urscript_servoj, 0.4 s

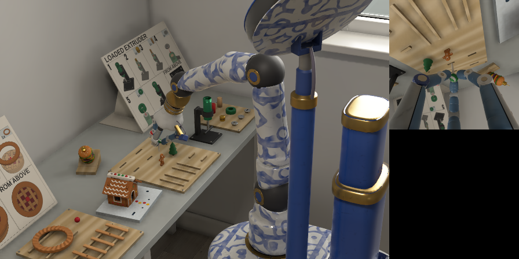R joints 33 1 16 118 3 34 -50, 501 -126 97, 45 -10 -89, 77 54 33, 13, tips 0 -15 146, 13 7 146, -12 7 146. Torso joints 307. Base. Camera -475 1357 1085, 44 -76 -48, -88 -48 -4
servoj([0.5738, 0.0127, 0.2806, 2.0625, 0.0515, 0.5849, -0.8802])
rq_move(231)
set_thumb([0.000, -0.015, 0.146])
set_index([0.013, 0.007, 0.146])
set_middle([-0.012, 0.007, 0.146])
set_torso([0.307])
set_base([0.000, 0.000, 0.0000])

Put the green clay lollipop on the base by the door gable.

servoj([0.4705, -0.1599, 0.3876, 2.2282, 0.0229, 0.5821, -0.6832])
rq_move(255)
set_thumb([0.000, -0.008, 0.143])
set_index([0.003, 0.002, 0.140])
set_middle([-0.002, 0.001, 0.140])
